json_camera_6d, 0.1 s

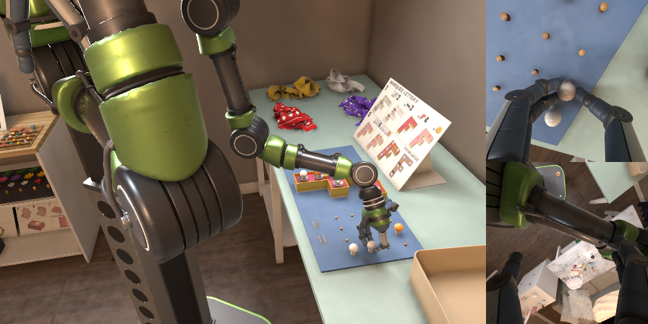R -205 -111 444, 9 82 56, 89 19 -42, 126, tips 0 -75 146, 12 74 147, -12 74 147. L 394 250 1167, 9 81 57, 42 49 -76, 16, tips 0 18 145, 12 -15 146, -12 -15 147. Base. Camera 1736, -9 -82 -56
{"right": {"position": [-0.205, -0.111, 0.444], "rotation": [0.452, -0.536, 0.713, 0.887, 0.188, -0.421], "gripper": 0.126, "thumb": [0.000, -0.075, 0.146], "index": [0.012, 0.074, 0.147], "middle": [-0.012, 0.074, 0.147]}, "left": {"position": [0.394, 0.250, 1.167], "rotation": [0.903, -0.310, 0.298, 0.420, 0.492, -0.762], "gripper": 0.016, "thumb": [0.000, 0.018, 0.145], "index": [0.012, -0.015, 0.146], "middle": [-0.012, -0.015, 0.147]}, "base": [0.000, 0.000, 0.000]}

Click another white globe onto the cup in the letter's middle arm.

{"right": {"position": [-0.205, -0.111, 0.443], "rotation": [0.452, -0.535, 0.713, 0.887, 0.188, -0.422], "gripper": 0.126, "thumb": [0.000, -0.075, 0.146], "index": [0.012, 0.074, 0.147], "middle": [-0.012, 0.074, 0.147]}, "left": {"position": [0.394, 0.248, 1.165], "rotation": [0.903, -0.311, 0.297, 0.420, 0.492, -0.762], "gripper": 0.000, "thumb": [0.000, -0.007, 0.133], "index": [0.012, 0.002, 0.138], "middle": [-0.012, 0.005, 0.138]}, "base": [0.000, 0.000, 0.000]}
